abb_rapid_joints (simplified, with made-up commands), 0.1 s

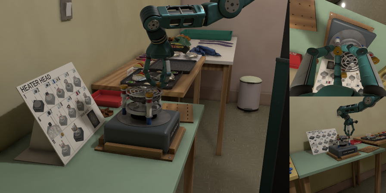R joints 33 50 38 -31 -113 -54, 465 -317 205, 0 0 -100, 97 26 0, 23, tips 0 -20 153, 17 10 152, -17 10 152. Torso joints 839. Base. Camera 1352 446 517, -69 -65 -30, -69 73 1
MoveAbsJ [33.4,50.1,37.6,-31.5,-113.5,-54.4], v10, fine, tool0;
g_MoveTo 22.9;
Set_thumb [0.0,-19.7,153.0];
Set_index [17.0,9.8,152.5];
Set_middle [-17.2,10.0,152.2];
Set_torso [839.3];
Set_base [0.0,0.0,0.0];

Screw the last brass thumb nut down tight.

MoveAbsJ [32.5,46.3,45.2,-36.0,-110.8,-66.2], v400, fine, tool0;
g_MoveTo 25.5;
Set_thumb [0.0,-21.1,153.1];
Set_index [18.5,10.8,152.6];
Set_middle [-18.4,10.2,152.3];
Set_base [-0.2,0.0,0.0];
